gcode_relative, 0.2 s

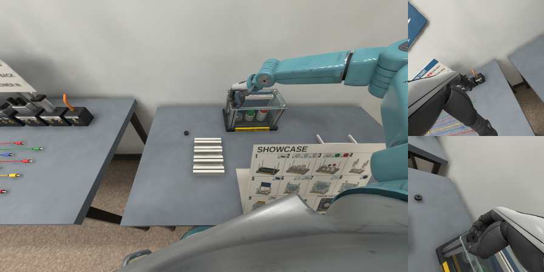R 576 -352 964, 0 0 -100, 99 16 0, 19, tips 14 30 124, 25 65 125, 6 64 125. L 424 377 1213, 0 0 -100, -100 0 0, 96, tips 15 12 123, 21 -106 124, 4 -106 125. Base. Head -20 52. Camera 128 -25 1391, 58 -21 -79, -34 -94 0

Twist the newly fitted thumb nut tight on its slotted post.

T1 G91 G1 X0.4 Y0.2 Z0.0 A-0.1 B0.0 C-15.2 S4.5
